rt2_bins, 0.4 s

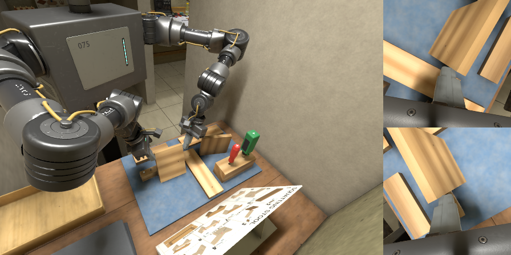R 369 -44 143, 24 27 -93, 74 -67 0, 0. L 433 93 143, -5 -36 -93, -99 13 0, 0. Base. Camera 712 -336 723, -38 63 -68, 81 58 9

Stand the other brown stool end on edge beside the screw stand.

0 129 128 129 128 128 128 255 129 127 130 128 128 128 255 128 128 128
